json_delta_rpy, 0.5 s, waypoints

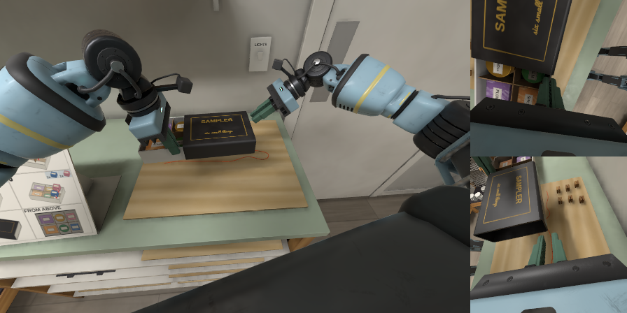R 584 -230 1054, 13 76 -64, 99 -16 2, 14. L 490 22 1078, 0 -21 -98, -99 15 -4, 2. Base. Head -18 47. Camera 154 -24 1379, 65 -21 -73, -31 -95 0

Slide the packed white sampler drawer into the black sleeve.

{"right": {"position": {"x": 14.7, "y": -51.2, "z": 17.0}, "rotation": {"roll": -3.0, "pitch": 4.0, "yaw": -13.1}}, "left": {"position": {"x": -20.6, "y": -34.4, "z": -8.6}, "rotation": {"roll": -0.5, "pitch": -0.3, "yaw": -0.8}, "grip": 0.00}, "base": {"forward": 0.0, "left": 0.1, "turn_left": 0.0}, "head": {"pan": -0.1, "tilt": 0.0}}
